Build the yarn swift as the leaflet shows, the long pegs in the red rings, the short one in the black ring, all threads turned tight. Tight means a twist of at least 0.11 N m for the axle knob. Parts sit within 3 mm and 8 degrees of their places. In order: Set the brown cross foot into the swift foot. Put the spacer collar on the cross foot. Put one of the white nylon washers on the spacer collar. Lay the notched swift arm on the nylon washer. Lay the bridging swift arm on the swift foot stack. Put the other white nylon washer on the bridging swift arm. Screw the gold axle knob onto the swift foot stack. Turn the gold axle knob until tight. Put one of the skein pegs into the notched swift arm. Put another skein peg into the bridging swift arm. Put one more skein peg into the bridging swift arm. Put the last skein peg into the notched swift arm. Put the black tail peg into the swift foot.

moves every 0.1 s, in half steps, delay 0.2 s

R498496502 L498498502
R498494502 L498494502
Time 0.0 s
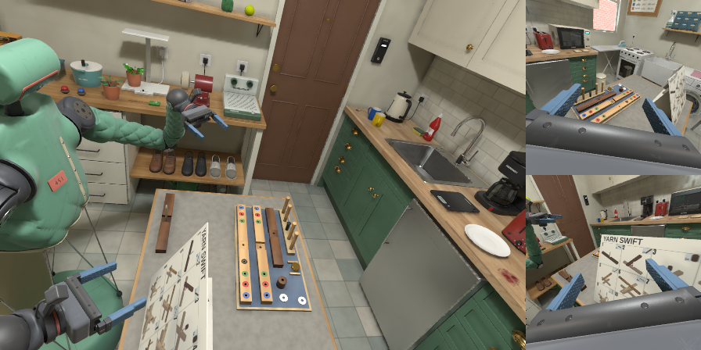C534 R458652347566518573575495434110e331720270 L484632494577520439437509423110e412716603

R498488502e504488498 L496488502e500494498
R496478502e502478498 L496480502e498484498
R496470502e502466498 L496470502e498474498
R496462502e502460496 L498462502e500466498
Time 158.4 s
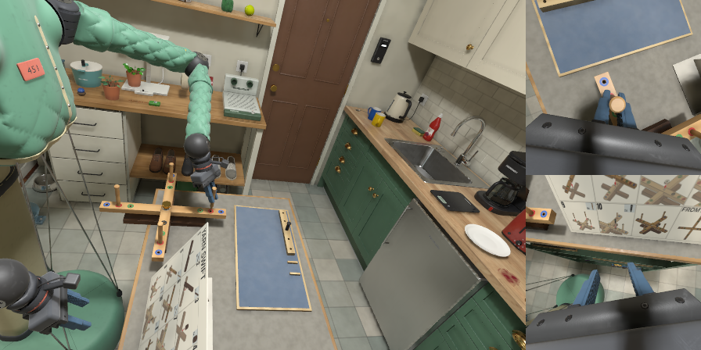C534 R433686345547585525547500412050e286639295 L492685462539590481456500410013e444604591

L498506502
L498514504
L498516504
L498514504
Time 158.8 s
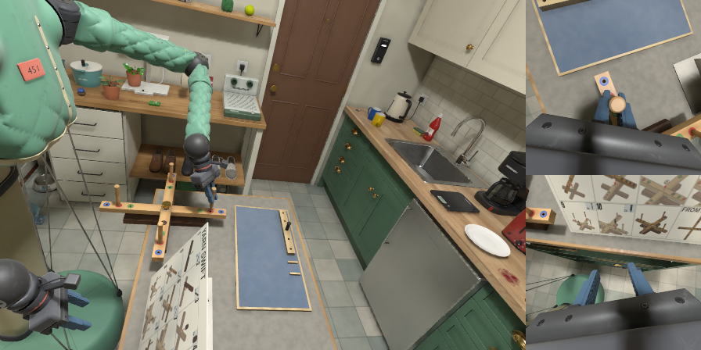C534 R433686345547585525547500412050e286639295 L492685462539590481456500410013e444604591

L498516502
L500516502e504504494
L500510502
hold
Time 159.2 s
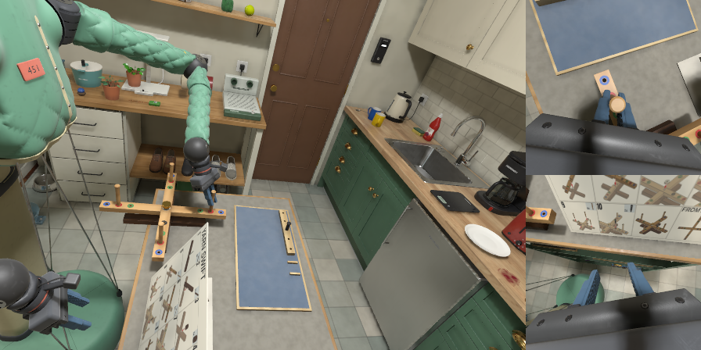C534 R433686345547585525547500412050e286639295 L492689462539590481456500410013e443606591

hold
hold
hold
hold
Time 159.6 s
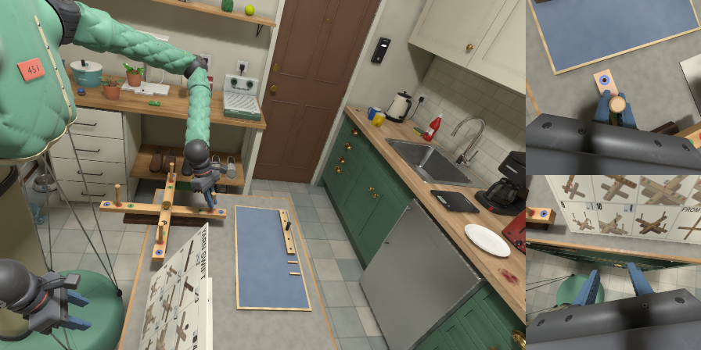C534 R433686345547585525547500412050e286639295 L493691462539590481456500410013e444606590

L498496500500500500516
hold
L498498502
hold
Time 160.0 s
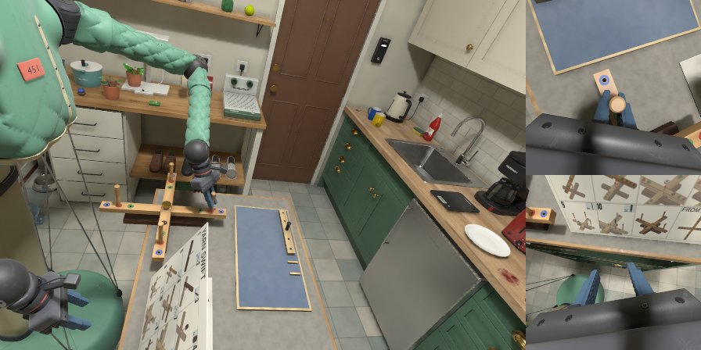C534 R433686345547585525547500412050e286639295 L493691462539590481456500410013e444606590

L496498502
hold
hold
hold
L498472502
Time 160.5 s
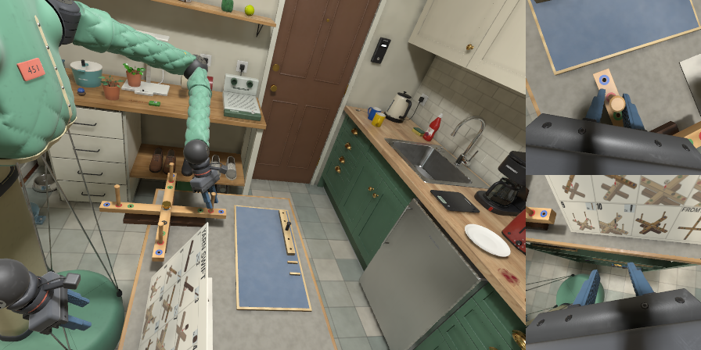C534 R433686345547585525547500412050e286639295 L493691462539590481456500410029e444606590

L498448502
L498434502e509466507
L500434502e510464505
L508436501e510464505
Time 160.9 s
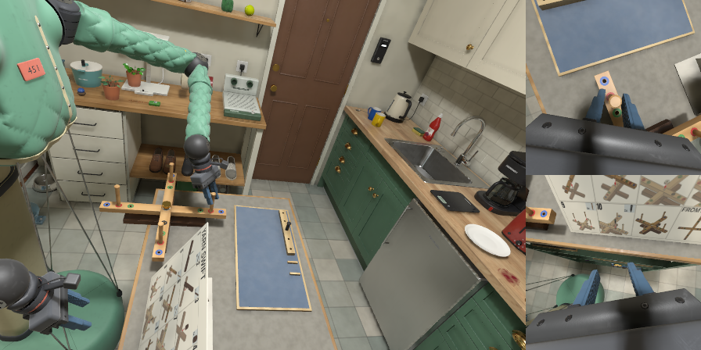C534 R433686345547585525547500412050e286639295 L493686462539590481456500410029e444604591

L524442502e512466501
L554456504500498500500e516470495
L582472504498496500500e521478483
L599492505498496498500e522488476
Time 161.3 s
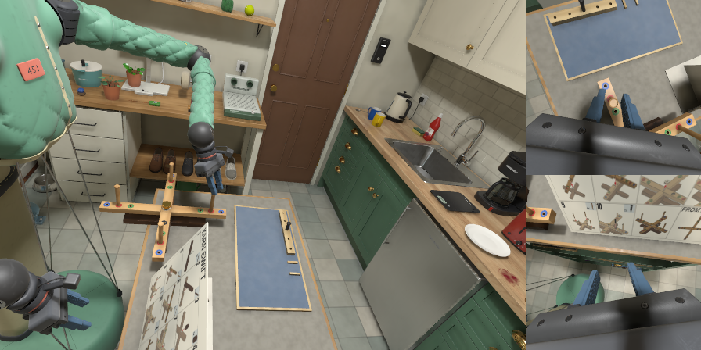C534 R433686345547585525547500412050e286639295 L496672462539590481456500410029e446597592

L601506507500496498497e524496472
L605514507500494498497e526504466
L601516505500494498497e526506464
L599522505e525512460
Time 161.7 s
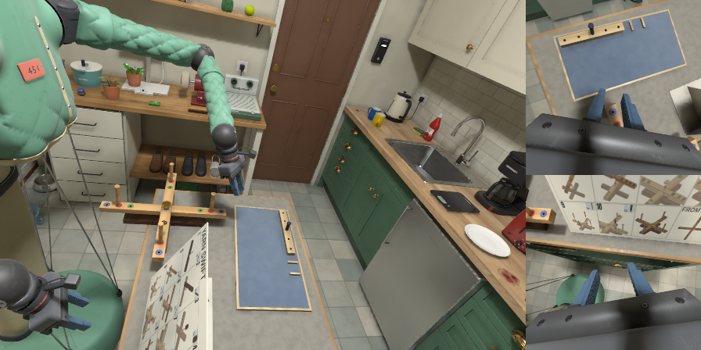C534 R433686345547585525547500412050e286639295 L518672463540590482459500409026e450593588

L597526506498496496500e525510460
L599532505498496496500
L597534506500496498500
L593540506500496498500
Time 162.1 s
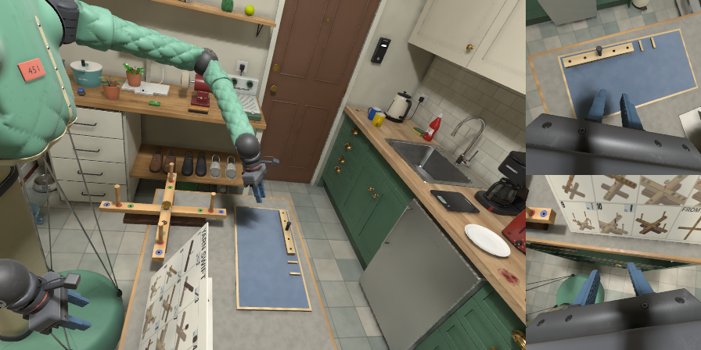C534 R433686345547585525547500412050e286639295 L539677464542589482462500407026e455595581

L591544506500496498500
L586550504500496496500e526528438
L576552505500496496500e524526438
L550548505
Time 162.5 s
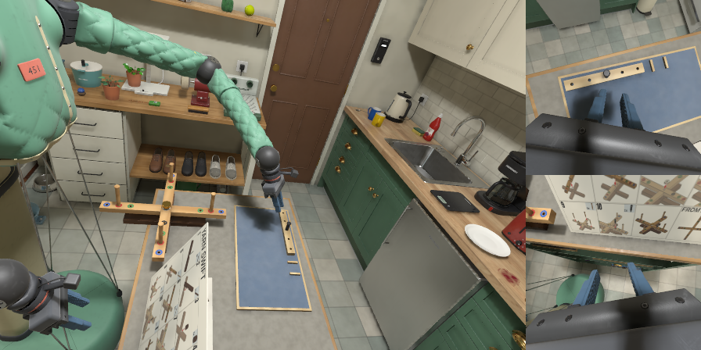C534 R433686345547585525547500412050e286639295 L560687465543589484465500407026e460599571

L528540504
L508522501
hold
hold
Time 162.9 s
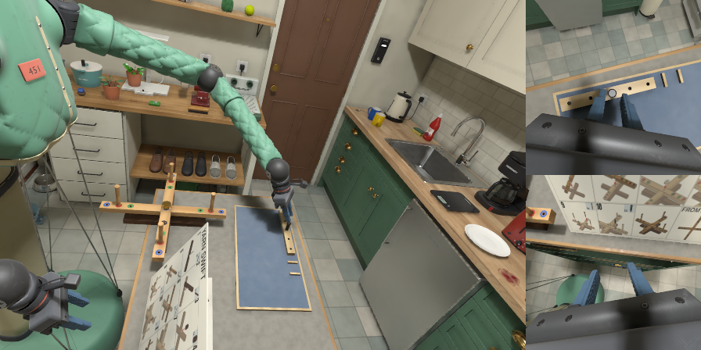C534 R433686345547585525547500412050e286639295 L570696466544589484466500406026e464604562

hold
L498498502
hold
L498498502
L498498502
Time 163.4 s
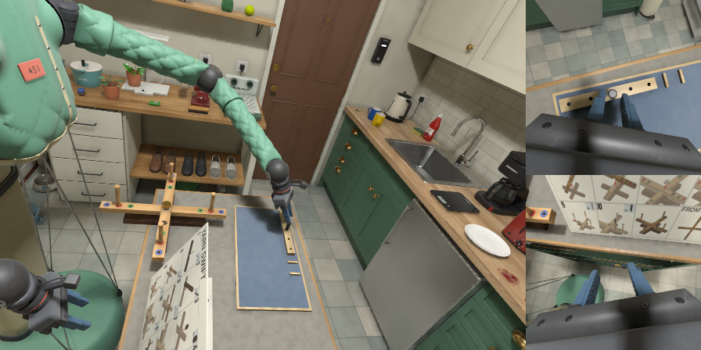C534 R433686345547585525547500412050e286639295 L570697466544588484466500406026e464605561

L498498502
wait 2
L498516502
L498538502
L496550500
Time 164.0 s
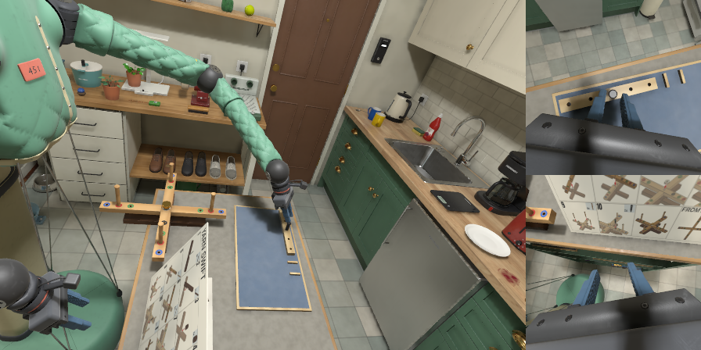C534 R433686345547585525547500412050e286639295 L570697466544588484466500406026e464605561

L498546500
L498534502
L496524502
L496510502
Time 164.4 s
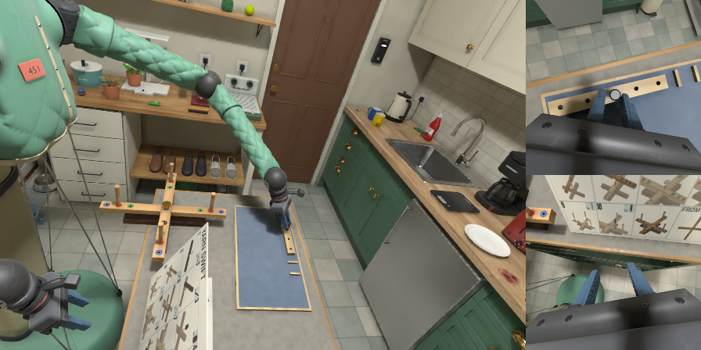C534 R433686345547585525547500412050e286639295 L570708466544588484466500406026e463610558

hold
hold
L498496502500500500474
hold
hold
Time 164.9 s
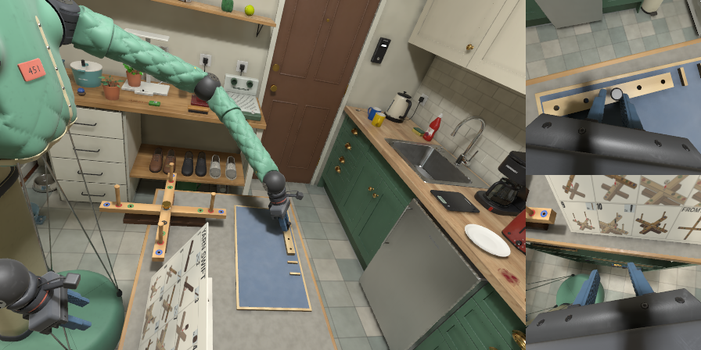C534 R433686345547585525547500412050e286639295 L570710466544588484466500406026e463612557

L498498500
hold
hold
L498474502e508486497
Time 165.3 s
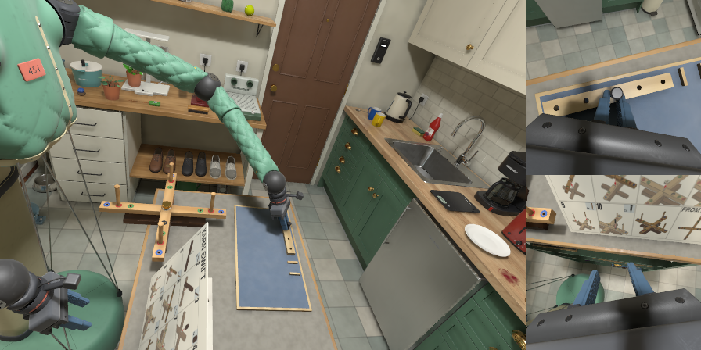C534 R433686345547585525547500412050e286639295 L570710466544588484466500406013e463612557

L498452502e508474505
L498438502
L494438502
L482432499
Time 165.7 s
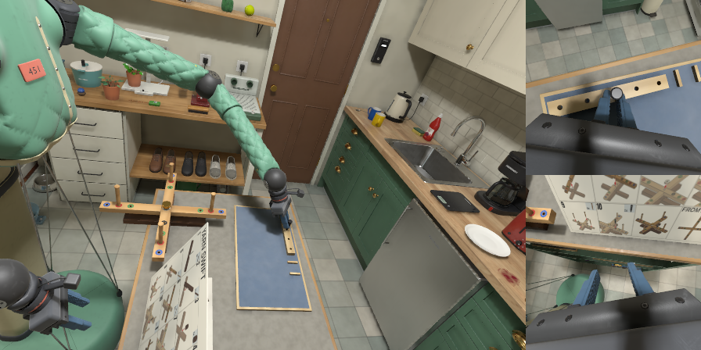C534 R433686345547585525547500412050e286639295 L570706466544588484466500406013e464609559

L461430493498502500500
L433438488500506500500e492472535
L411450484500510500500e488476537
L396462481500510500500e484484537
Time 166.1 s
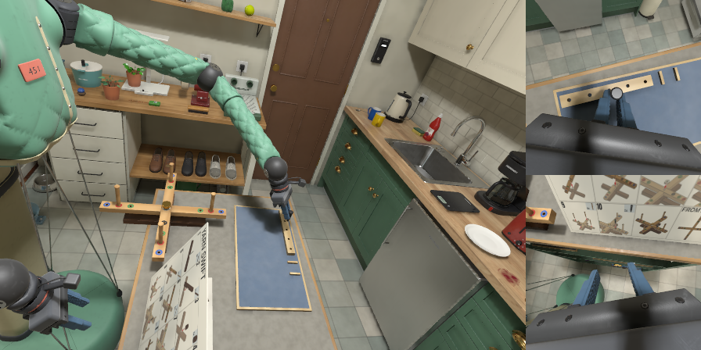C534 R433686345547585525547500412050e286639295 L566692465544588484466500406013e463603565

L392468479500510502500e482494533
L394476479500510502500e484496529
L390480477500510502500e484498527
L392486477498510500500e484504523
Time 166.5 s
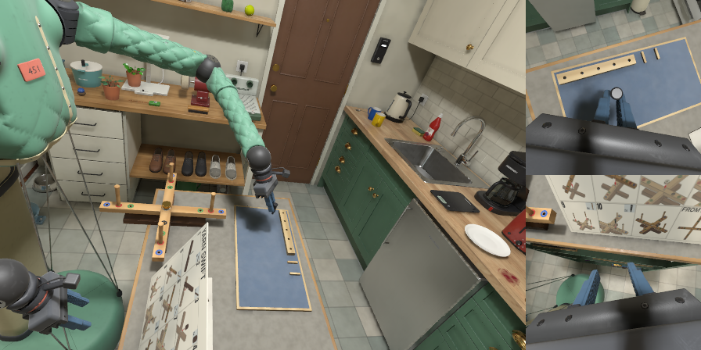C534 R433686345547585525547500412050e286639295 L547684461543588481459500409013e459599574

L390488479500510500500e483506521
L388492479500512500500e485508517
L390494479500512502500e489510511
L388496479500510502500e489514511
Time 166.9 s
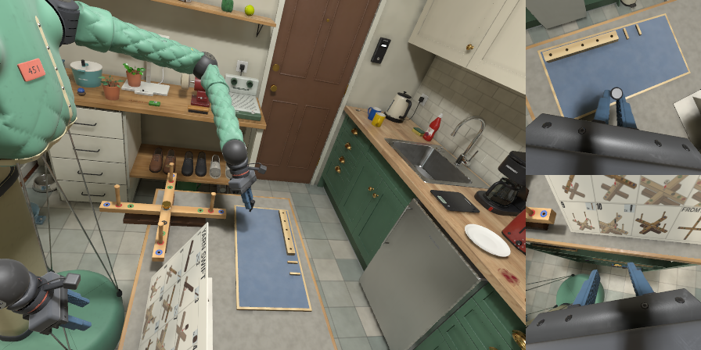C534 R433686345547585525547500412050e286639295 L524680455542588478453500412013e455599580

L392496479500510500500e490514507
L392500477500510500500e490520505
L392502479500510500500e492522501
L388506477500510500500e494526494
